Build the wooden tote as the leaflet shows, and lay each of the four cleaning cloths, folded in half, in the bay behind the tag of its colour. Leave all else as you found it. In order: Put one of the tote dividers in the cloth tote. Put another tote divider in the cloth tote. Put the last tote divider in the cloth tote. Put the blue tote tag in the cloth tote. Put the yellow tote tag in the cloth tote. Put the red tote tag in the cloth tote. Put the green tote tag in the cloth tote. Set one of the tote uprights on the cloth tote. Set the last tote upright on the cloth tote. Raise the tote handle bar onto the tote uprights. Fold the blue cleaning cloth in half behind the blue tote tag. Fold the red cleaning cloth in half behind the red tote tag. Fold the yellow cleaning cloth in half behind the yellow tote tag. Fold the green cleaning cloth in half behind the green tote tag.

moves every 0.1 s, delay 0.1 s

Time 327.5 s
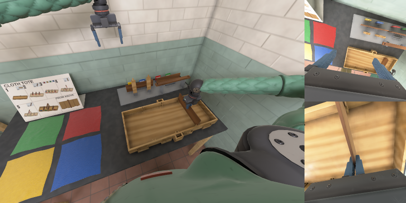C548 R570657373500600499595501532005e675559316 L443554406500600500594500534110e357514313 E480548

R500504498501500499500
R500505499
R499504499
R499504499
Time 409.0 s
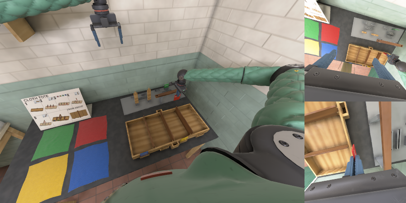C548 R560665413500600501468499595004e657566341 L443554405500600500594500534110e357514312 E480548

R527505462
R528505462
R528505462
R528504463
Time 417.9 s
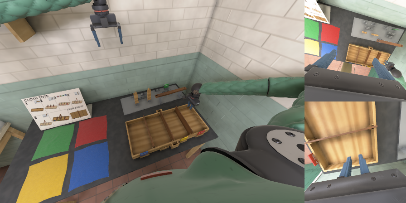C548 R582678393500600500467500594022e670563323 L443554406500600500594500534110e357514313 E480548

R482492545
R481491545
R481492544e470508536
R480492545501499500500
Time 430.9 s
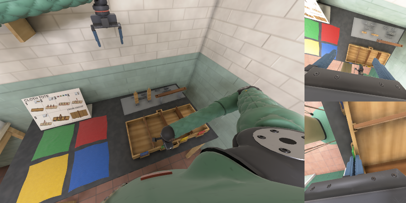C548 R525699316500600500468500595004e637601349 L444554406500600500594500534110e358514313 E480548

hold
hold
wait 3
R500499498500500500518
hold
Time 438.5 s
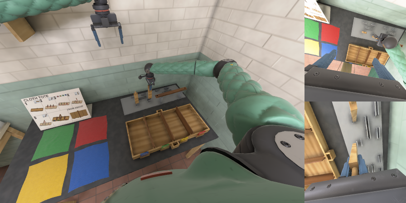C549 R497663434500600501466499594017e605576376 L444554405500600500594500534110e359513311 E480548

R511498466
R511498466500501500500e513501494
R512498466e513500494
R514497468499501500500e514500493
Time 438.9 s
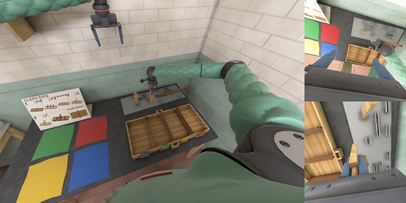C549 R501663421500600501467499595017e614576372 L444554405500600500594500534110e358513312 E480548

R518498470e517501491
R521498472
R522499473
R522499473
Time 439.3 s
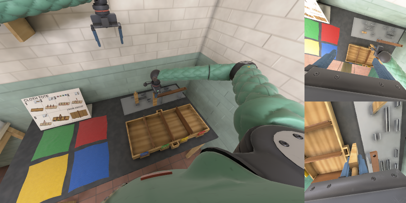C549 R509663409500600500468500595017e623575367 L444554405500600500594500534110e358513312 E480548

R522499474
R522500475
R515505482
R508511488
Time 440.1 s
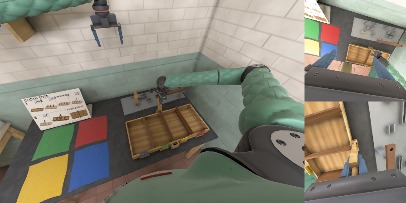C548 R519669398500600500468500595017e634576360 L443554406500600500594500534110e358514312 E480548

R500498498
hold
hold
hold
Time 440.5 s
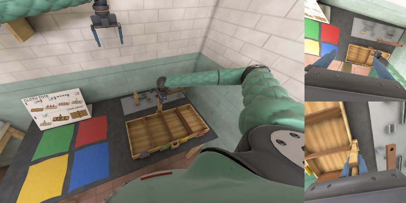C548 R519669398500600500468500595017e634576360 L444554405500600500594500534110e358514312 E480548

R500499499
R500501499
R500502499
R500503499
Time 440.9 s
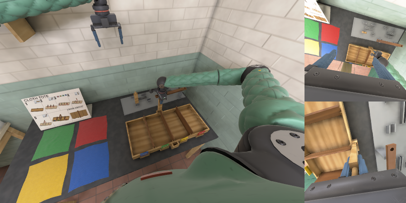C548 R519670398500600500468500595017e634576360 L444554406500600500594500534110e358514312 E480548

R500504499
R500504498
R500504498
R499504499
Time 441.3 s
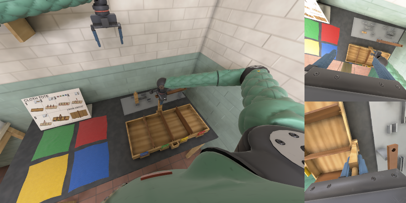C548 R519672398500600500468500595017e634577360 L444554405500600500594500534110e358514312 E480548

R499504499
R499504499
R500504498
R499504498
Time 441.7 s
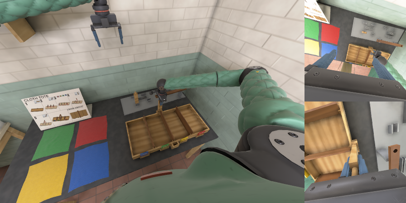C548 R519675398500600500468500595017e634578360 L444554405500600500594500534110e358514312 E480548

R499504498
R499504499
R500505499
R499504498
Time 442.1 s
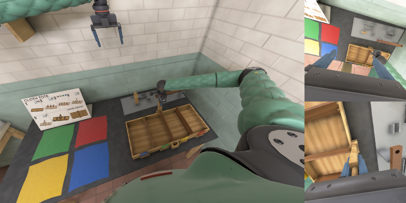C548 R519677398500600500468500595017e633579360 L444554405500600500594500534110e358514312 E480548

R499504498
R499504498
R500505499
R500504499
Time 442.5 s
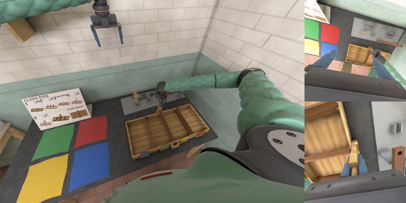C548 R519679398500600500468500595017e633580360 L444554405500600500594500534110e358514312 E480548

R500504499
R500504498
R499504498
R499503498
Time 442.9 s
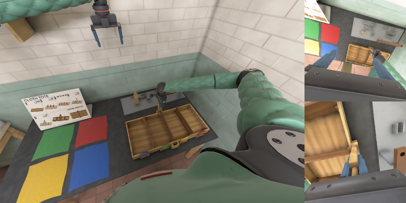C548 R520682398500600500468500595017e632581360 L444554405500600500594500534110e358514312 E480548

R499503499
R500502499
R500502499501500500500
hold
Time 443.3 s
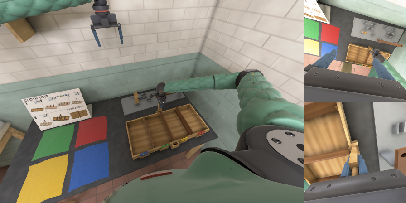C548 R519683398500600500468500595017e632582361 L444554406500600500594500534110e358514312 E480548

hold
hold
R500504499
R500506499
R500507499
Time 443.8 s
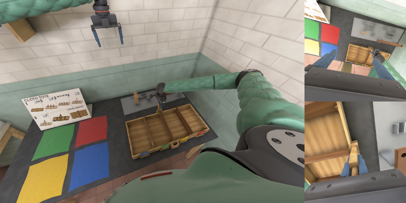C548 R519683398500600500468500595017e631582361 L444554406500600500594500534110e358514313 E480548

R500508499
hold
hold
hold
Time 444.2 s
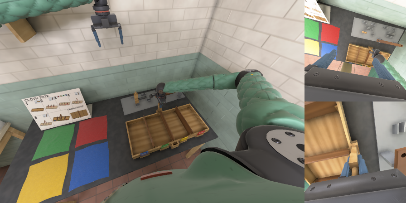C548 R519683399500600500468500595017e631583362 L444554406500600500594500534110e358514313 E480548

hold
R501509498
hold
hold
hold
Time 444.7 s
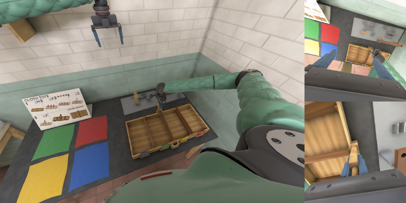C548 R519683399500600500468500595017e631583361 L444554406500600500594500534110e358514313 E480548

R500501499
R500502499
R500501499
R500499498
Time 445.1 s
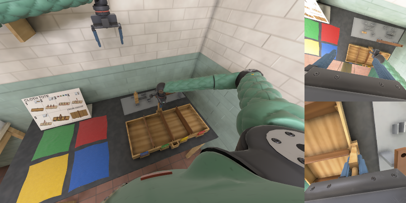C548 R519683398500600499468501595017e632582361 L444554406500600500594500534110e358514313 E480548

R500498498
R500497498
hold
hold
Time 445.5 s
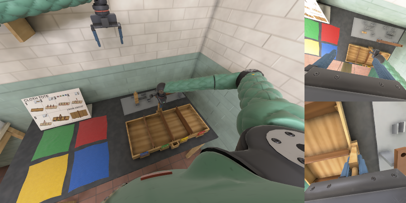C548 R519683398500600500468500595017e632582360 L444554406500600500594500534110e358514312 E480548

hold
hold
R500500498
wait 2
R499499499
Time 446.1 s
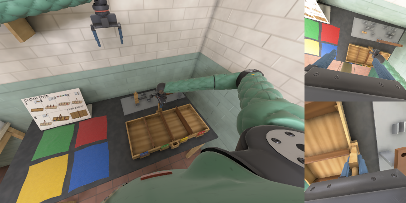C548 R520683398500600500468500595017e632582360 L444554405500600500594500534110e358514312 E480548

hold
R499499499500500500521
hold
hold
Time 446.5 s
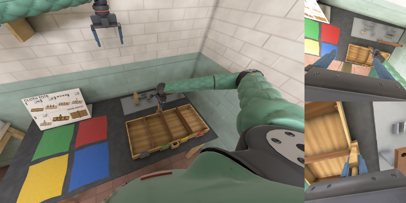C548 R519683398500600500468500595017e632582360 L444554406500600500594500534110e358514312 E480548

hold
hold
hold
R500494498
R500488498
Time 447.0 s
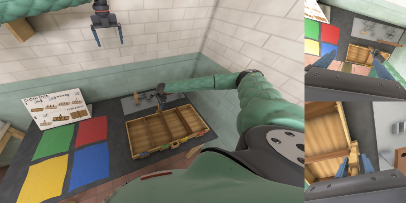C548 R519683398500600500468500595038e632582360 L444554405500600500594500534110e358514312 E480548

R499480499
R499474499
R499466499
R499461498
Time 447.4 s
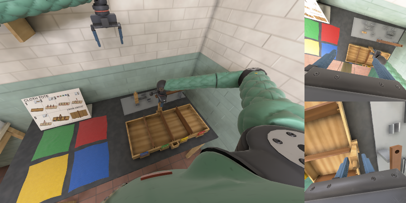C548 R519675398500600500468500595038e633580360 L444554405500600500594500534110e358514312 E480548

R499460499500500499500e499486504
R497461500e497484506
R490469503
R482478508
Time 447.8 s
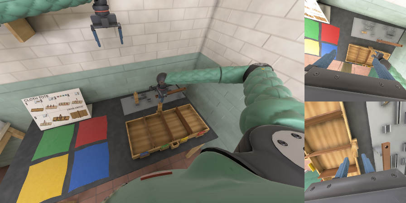C548 R519659398500600501468500595038e635574360 L444554406500600500594500534110e358514312 E480548

R472488513
R468495516
R464499516500499500500
R463499517
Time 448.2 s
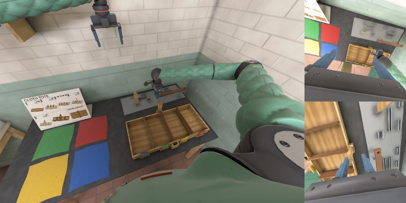C548 R508656404500600500468500595038e627573366 L444554406500600500594500534110e358514312 E480548

R464498517
R465498517
R465498517500499500500e459504518
R464498517
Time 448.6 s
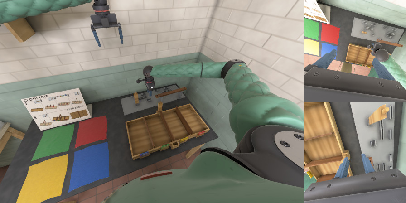C549 R494656412500600500467500594038e614575372 L444554405500600500594500534110e358514312 E480548

R464498517
R465499517501499500500
R465499517
R464498517
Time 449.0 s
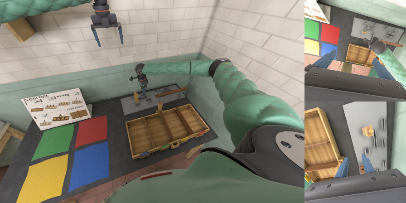C549 R479656420501600499466501594038e599576378 L444554405500600500594500534110e359513312 E480548

R465498517e454503511
R466499516501499500500
R472506513
R478515509
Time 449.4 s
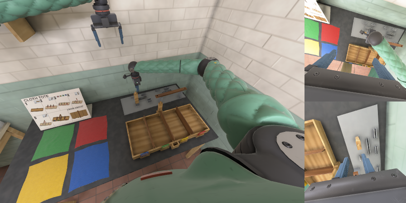C549 R465656427501600500465500594038e584577382 L444554405500600500594500534110e359513312 E480548

R489526504
R495533501
R500537499
R501538499e483521497
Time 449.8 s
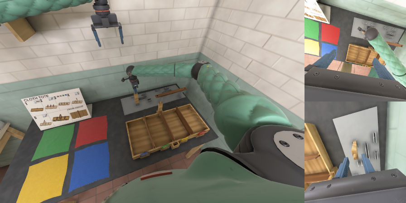C549 R461670429501600500465500594038e576584382 L444554405500600500594500534110e359513312 E480548

R500533498
R499527498
R499519498
R500513499
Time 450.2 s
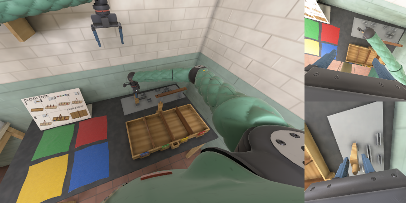C549 R461682429501600500465500594038e573590381 L444554405500600500594500534110e359513312 E480548

R500506499
hold
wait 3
R500498499500500500462
hold
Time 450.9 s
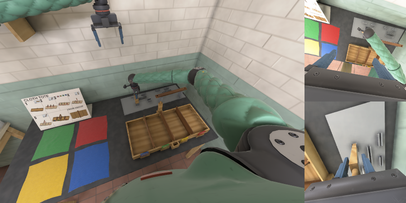C549 R461684429501600500465500594038e573591381 L444554405500600500594500534110e359513312 E480548

hold
hold
hold
hold
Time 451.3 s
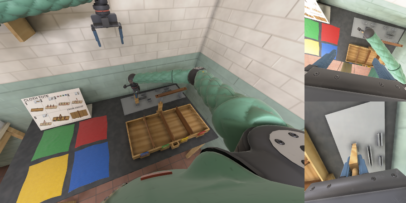C549 R461684430500600500465500594017e573591381 L444554405500600500594500534110e359513312 E480548

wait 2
R499494498
R499490498
R500482499
R501477499
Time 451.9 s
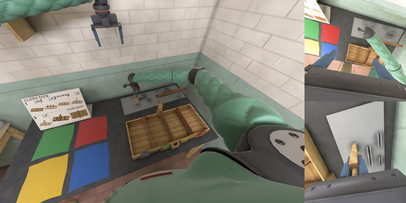C549 R461682429500600500465500594017e573590381 L444554405500600500594500534110e359513312 E480548

R501470498e495489504
R501468495e499488503
R505467492e502488503
R510470487500501500500e509491501
